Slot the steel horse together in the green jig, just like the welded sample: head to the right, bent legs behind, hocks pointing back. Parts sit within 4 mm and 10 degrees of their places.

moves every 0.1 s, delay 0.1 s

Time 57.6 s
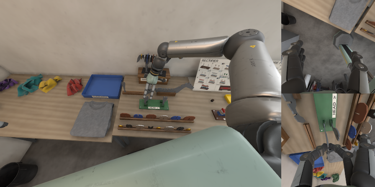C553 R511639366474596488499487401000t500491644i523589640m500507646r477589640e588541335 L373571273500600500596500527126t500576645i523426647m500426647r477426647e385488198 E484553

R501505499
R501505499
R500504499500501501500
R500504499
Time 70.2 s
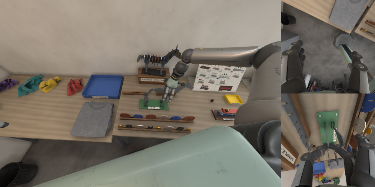C553 R547647365474596489498488401000t500491645i523579645m500508646r477579645e610544323 L373571273500600500596500527126t500576645i523426647m500426647r477426647e384488198 E484553

R500500499
Rt500499500
R500499499t500499500m500500499
R500498499t500496500m500504500
R500497499t500491500i500511494m500508500r500511494
R500495499i500514492r500514492
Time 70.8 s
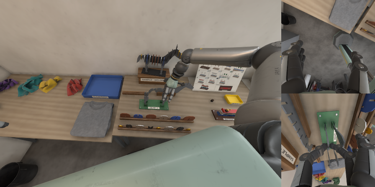C553 R547647365474596489498488401008t500487645i523581644m500513646r477581644e610544323 L373571273500600500596500527126t500576645i523426647m500426647r477426647e384488198 E484553

R500491499i500517489m500504500r500517489
R498481497500500499500i500513491r500513491
R493472494t500499500i500510492r500510492
R478474483500500498500i500506495r500506495
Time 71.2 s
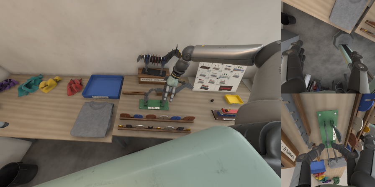C553 R546641365475596489497488401018t500481645i523597633m500517646r477597633e610542322 L373571273500600500596500527126t500576645i523426647m500426647r477426647e384488198 E484553

R462484472499500497500i500504497r500504497e484491511
R452500467499500496500e474495519
R450513465499500496500e467501523
R451521465499499496500
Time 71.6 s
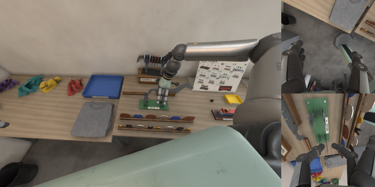C553 R529638353480597488497487401018t500481645i523603629m500517646r477603629e605539326 L372572274500600500596500527126t500576645i523426647m500426647r477426647e384488198 E484553

R452524466499499497500
R454525466499500497500
R454526465499500497500e450514521
R457526468499500497500
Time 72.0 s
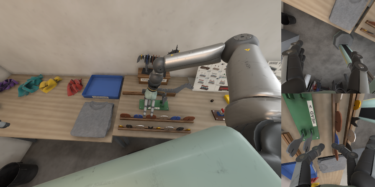C553 R506650337486598486497486401018t500481645i523603629m500517646r477603629e582545338 L373572273500600500596500527126t500576645i523426647m500426647r477426647e384488198 E484553

R462525472499500497500
R474522481
R485519488
R495511494
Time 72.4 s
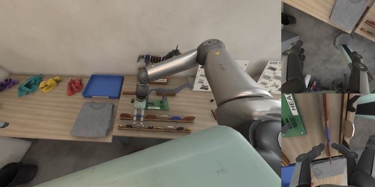C553 R495659328490598485496485401018t500481645i523603629m500517646r477603629e569551341 L373572273500600500596500527126t500576645i523426647m500426647r477426647e385488198 E484553

hold
hold
hold
hold
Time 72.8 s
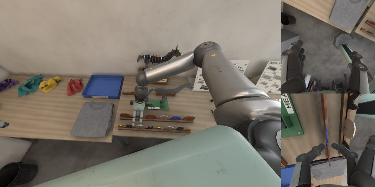C553 R494661327489598485496485401018t500481645i523603629m500517646r477603629e566553342 L373571273500600500596500527126t500576645i523426647m500426647r477426647e385488198 E484553

hold
hold
R502500500
hold
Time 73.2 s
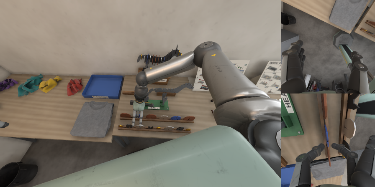C553 R494661327489598485496485401018t500481645i523603629m500517646r477603629e566553342 L373572273500600500596500527126t500576645i523426647m500426647r477426647e385488198 E484553

R502499500
hold
hold
R502505498501500499500t500503500m500498500
R503509498t500505500m500496500
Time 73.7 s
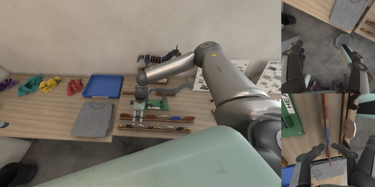C553 R494661328489598486496485401018t500481645i523603629m500517646r477603629e566553342 L373572273500600500596500527126t500576645i523426647m500426647r477426647e385488198 E484553

R504510498501499500500
R504507498t500505500m500496500
R504504498501500500500t500505500m500496500
Rt500505500
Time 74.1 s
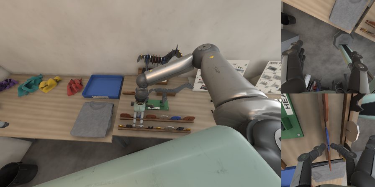C553 R495664327490599487497486401010t500486645i523603629m500513646r477603629e566555341 L373572273500600500596500527126t500576645i523426647m500426647r477426647e385488198 E484553

R501500499t500505500m500496500
Rt500505500m500496500
Rt500504500m500496500
Rt500503499m500495498
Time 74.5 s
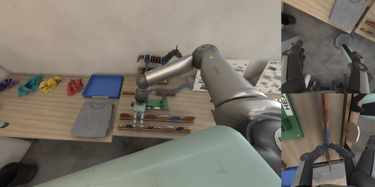C553 R495665327490599487497487401001t500491645i523603629m500510647r477603629e566555342 L373572273500600500596500527126t500576645i523426647m500426647r477426647e385488198 E484553

Rt500507496i500497502m500487494r500497502
Rt500512493i500494505m500479489r500494505
Rt500513493i500494505m500479489r500494505
Rt500514493i500494505m500479489r500494505
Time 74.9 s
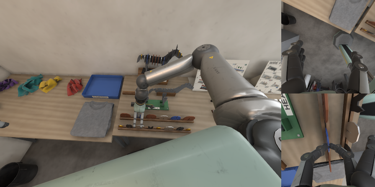C553 R495665327490599487497487401000t500492645i523599632m500508646r477599632e566555341 L373572273500600500596500527126t500576645i523426647m500426647r477426647e385488198 E484553

Ri500494505r500494505
R501497499i500493505r500493505
R501494500i500493505r500493505
R501490500
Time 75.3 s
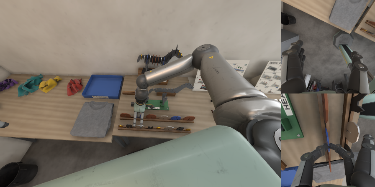C553 R495664327490599487497487401000t500493644i523591638m500508646r477591638e566555341 L373572273500600500596500527126t500576645i523426647m500426647r477426647e385488198 E484553

R501485500500502500500
R501475500500509500500
R501465500500517500500e511481499
R502461501500524500500e513478498
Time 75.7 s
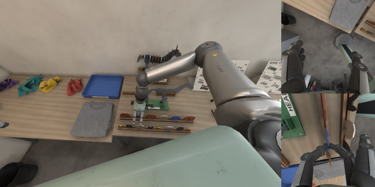C553 R495656327489599488487487402000t500493644i523588641m500508646r477588641e569549341 L373572273500600500596500527126t500576645i523426647m500426647r477426647e385488198 E484553

R504460504500528500500
R505461507500530500500
R507461510500531500500
R509463515500530500500
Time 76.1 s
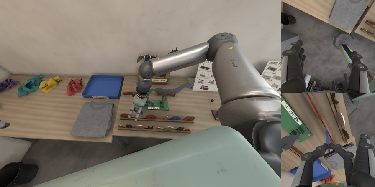C553 R496640330486599494448487415000t500493644i523588641m500508646r477588641e577542339 L373572273500600500596500527126t500576645i523426647m500426647r477426647e384489198 E484553

R511467520500530500500
R513474525500530501500
R515480530500530501500e515490493
R517486533500530500500e513491494
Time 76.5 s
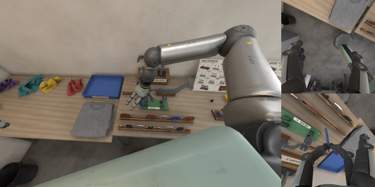C553 R500628338484599500420487442000t500493644i523588641m500508646r477588641e583538337 L373572273500600500596500527126t500576645i523426647m500426647r477426647e384488198 E484553

R517492534500529500500
R518496535500530500500
R517500533500529500500e505497498
R513506525500520500500e501493499
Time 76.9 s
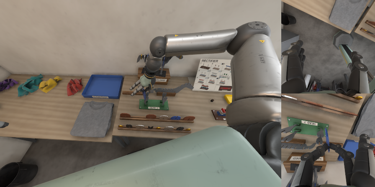C553 R508624356486599507402487488000t500493644i523588641m500508646r477588641e588535335 L373571273500600500596500527126t500576645i523426647m500426647r477426647e385488198 E484553

R508509515501511500500
R504507506
hold
hold
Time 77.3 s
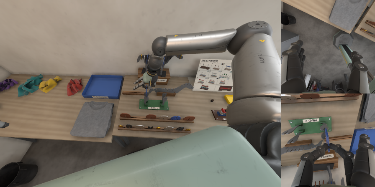C553 R511628362487599510401487503000t500493644i523588641m500508646r477588641e588535335 L373572273500600500596500527126t500576645i523426647m500426647r477426647e385488198 E484553

hold
hold
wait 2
R501498498
hold
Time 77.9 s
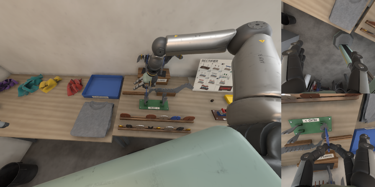C553 R511628362487599510401487503000t500493644i523588641m500508646r477588641e588535335 L373572273500600500596500527126t500576645i523426647m500426647r477426647e385488198 E484553

hold
hold
R501500499
R502501499
R502501498499501500500
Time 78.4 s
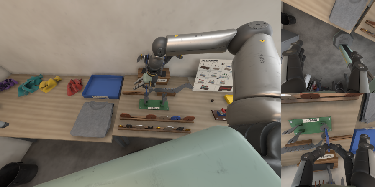C553 R511627361487599510401487503000t500493644i523588641m500508646r477588641e588535335 L373572273500600500596500527126t500576645i523426647m500426647r477426647e385488198 E484553

R502500498
R502501498
R502503499
R501505499
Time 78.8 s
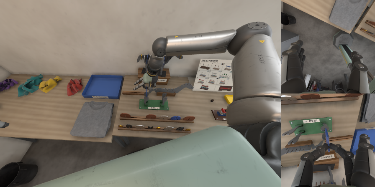C553 R511629361488599509401487504000t500493644i523588641m500508646r477588641e588536335 L373572273500600500596500527126t500576645i523426647m500426647r477426647e385488198 E484553

R501505499
R501505499
R501505499
R501504498
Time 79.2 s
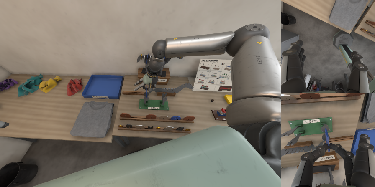C553 R511631361488599509401487504000t500493644i523588641m500508646r477588641e588537335 L373572273500600500596500527126t500576645i523426647m500426647r477426647e385488198 E484553

R501504499
R501505499
R501505499
R501504499
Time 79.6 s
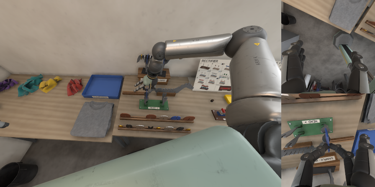C553 R511634361488599509401487504000t500493644i523588641m500508646r477588641e587539335 L373572273500600500596500527126t500576645i523426647m500426647r477426647e385488198 E484553

R501504499
R500505499
R500505499
R501504499
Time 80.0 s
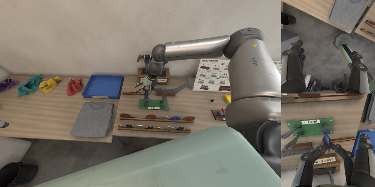C553 R511636361488599509401487504000t500493644i523588641m500508646r477588641e587540336 L373572273500600500596500527126t500576645i523426647m500426647r477426647e385488198 E484553

R501504499
R501505499t500513494m500478488
R501505499
hold
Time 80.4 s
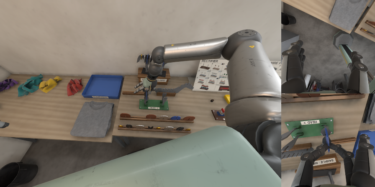C553 R511639361488599509401487504000t500493644i523588641m500508646r477588641e587542336 L373572273500600500596500527126t500576645i523426647m500426647r477426647e385488198 E484553

R501500499
hold
hold
R501500499t500511495m500481491
R501502499t500505498m500492497
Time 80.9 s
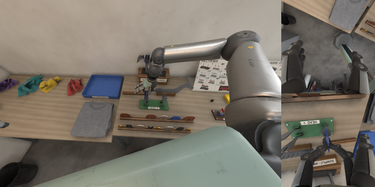C553 R511639361487599509401487504000t500492644i523588641m500508646r477588641e587542336 L373572273500600500596500527126t500576645i523426647m500426647r477426647e385488198 E484553

Rt500499500m500501500
hold
Rt500499500
Rt500499500m500500499
R500499499t500498500m500502500
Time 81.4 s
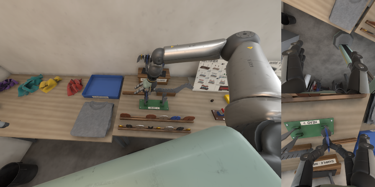C553 R511640361487599509401487504002t500490645i523588641m500510646r477588641e587542336 L373572273500600500596500527126t500576645i523426647m500426647r477426647e385488198 E484553

R500497499t500492500i500503498m500506500r500503498
R501495499t500490499i500508494m500508500r500508495
R502491499t500493500i500511492m500505500
R503482498500496500500i500511492r500506496e501487498
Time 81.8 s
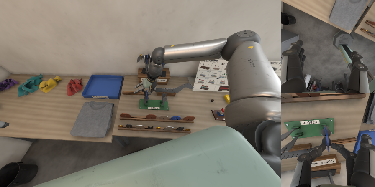C553 R511639361487599509401487504015t500484644i523592638m500516646r477592638e587542336 L373572273500600500596500527126t500576645i523426647m500426647r477426647e385488198 E484553

R506474496500492500500i500508494r500504497
R517477488500484500500r500504496
R530486479500476499500i500503497r500505495
R538500475500473499500i500502498
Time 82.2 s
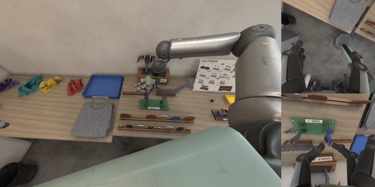C553 R518630356486599506403488481017t500482645i523601630m500517646r477596635e596536331 L373572273500600500596500527126t500576645i523426647m500426647r477426647e385488198 E484553

R539511475500473500500r500507494
R538519476500473500500
R535521477500473500500
R534523476500472499500
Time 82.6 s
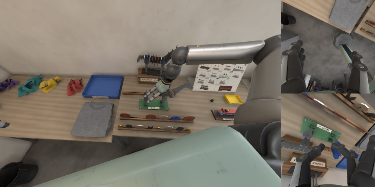C553 R534637346484599501418487444017t500482645i523602629m500517646r477601631e610541322 L372572274500600500596500527126t500576645i523426647m500426647r477426647e384488198 E484553

R534523476500472499500e524509480
R535523476500473499500r500502498e521509480
R535523476500473500500e519511479
R535524476500472500500e520514478
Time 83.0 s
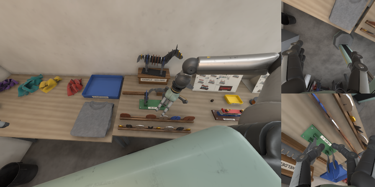C553 R549647336486599494447488416017t500482645i523602629m500517646r477601631e621545312 L373572274500600500596500527126t500576645i523426647m500426647r477426647e384488198 E484553

R534524477500473500500e518516478
R534523477500473499500
R531521478500475499500
R525518483501480500500
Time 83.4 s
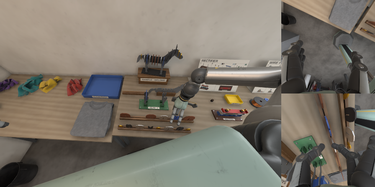C553 R561655328489599490480488403017t500482645i523602629m500517646r477601631e626550305 L372571274500600500596500527126t500576645i523426647m500426647r477426647e384488198 E484553

R517514488501487500500
R509507493500493499500
hold
R499500499500500500500
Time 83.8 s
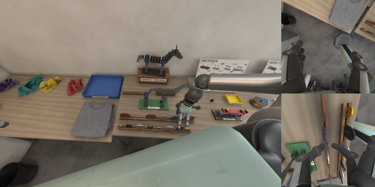C553 R567660324491599488497488401017t500482645i523603629m500517646r477601631e629552301 L372571274500600500596500527126t500576645i523426647m500426647r477426647e384488199 E484553

hold
R500499499
R501499499t500501500m500499500r500502498
R500504500t500505500m500496500
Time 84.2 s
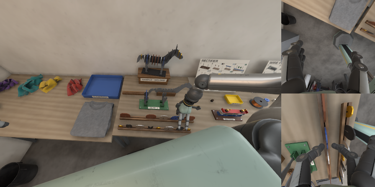C553 R567660323491599488496488401017t500482645i523602629m500517646r477601631e629552300 L372571274500600500596500527126t500576645i523426647m500426647r477426647e384488198 E484553

R500509500
R500510500t500505500m500496500
R500508500499500501500t500505500m500496500
R500504499t500505500m500496500
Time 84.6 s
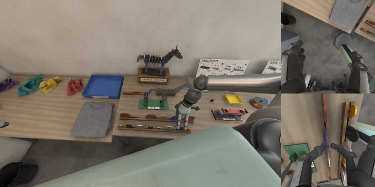C553 R567664324490599488496487401007t500487645i523603629m500512646r477600631e628553302 L372571274500600500596500527126t500576645i523426647m500426647r477426647e384488198 E484553

Rt500505500m500496500
Rt500505500m500496500
Rt500500501m500498500
Rt500504498i500498501m500492497r500502498
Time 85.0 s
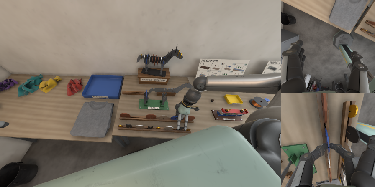C553 R567665324490599487497487401002t500491645i523603629m500510647r477600631e628553302 L372571274500600500596500527126t500576645i523426647m500426647r477426647e384488199 E484553

Rt500510495i500494505m500484492r500499501
Rt500514492i500494505m500479488r500495504
Ri500494505m500480489r500493505
Rt500514493i500494505m500479489r500493505
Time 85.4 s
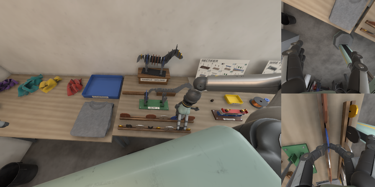C553 R567665324490599487496487401000t500492644i523596634m500508646r477595636e628553302 L372571274500600500596500527126t500576645i523426647m500426647r477426647e384488198 E484553

R500496499i500493505r500493505
R500494499i500493504r500493504
R500490499i500493504r500493504
R500485499500501500500i500493504r500495503
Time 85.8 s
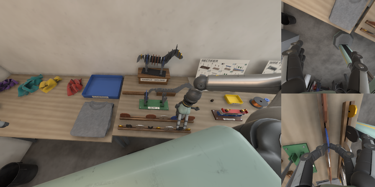C553 R567663324490599487496487401000t500492644i523588640m500508646r477586641e629552301 L372571274500600500596500527126t500576645i523426647m500426647r477426647e384488198 E484553

R500474499500509500500i500493504r500494503
R500465500500518500500i500493504
R498459502500524500500i500494503
R497458504500528500500r500497501
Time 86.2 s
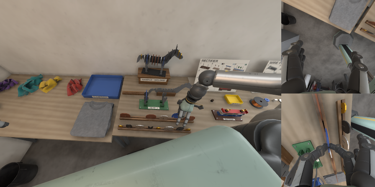C553 R567651324487599490479487403000t500492644i523581644m500508646r477581644e632551296 L372571274500600500596500527126t500576645i523426647m500426647r477426647e384488198 E484553

R495459507499530500500
R492460512499530501500
R489464518500530501500
R487469522500530500500
